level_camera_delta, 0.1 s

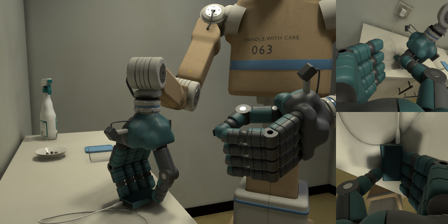R -48 270 644, -1 100 -1, -75 0 66, 41, tips 0 -35 180, 43 32 183, 14 32 183, -14 32 183, -43 32 183. L 122 131 534, -96 28 -4, -16 -42 89, 36, tips 0 33 180, 43 -29 184, 14 -29 184, -14 -29 184, -43 -29 184. Camera 302, 0 14 99, 100 0 0

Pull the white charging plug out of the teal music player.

R500485499497492505485t500511498i500495499m500495499r500495499l500495499 L500500500500500500492t500497501i500504500m500504500r500504500l500504500
